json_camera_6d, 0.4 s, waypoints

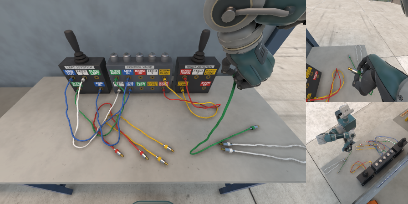R 227 -71 338, 7 24 97, 89 43 -17, 1, tips 17 36 105, 18 59 107, 6 45 63, -10 43 56, -22 42 51. Base. Head 0 47. Camera 517, 0 -68 -73
{"arm": {"position": [0.227, -0.071, 0.338], "rotation": [0.457, -0.870, 0.184, 0.887, 0.429, -0.174], "gripper": 0.001, "thumb": [0.017, 0.036, 0.105], "index": [0.018, 0.059, 0.107], "middle": [0.006, 0.045, 0.063], "ring": [-0.010, 0.043, 0.056], "little": [-0.022, 0.042, 0.051]}, "base": [0.000, 0.000, 0.000], "head": [0.000, 0.821]}

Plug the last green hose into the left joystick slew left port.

{"arm": {"position": [0.206, -0.120, 0.323], "rotation": [0.377, -0.902, 0.212, 0.926, 0.362, -0.107], "gripper": 0.000, "thumb": [0.021, 0.060, 0.087], "index": [0.025, 0.033, 0.087], "middle": [0.006, 0.044, 0.063], "ring": [-0.011, 0.042, 0.056], "little": [-0.022, 0.042, 0.050]}, "base": [0.000, 0.000, 0.000], "head": [-0.001, 0.821]}
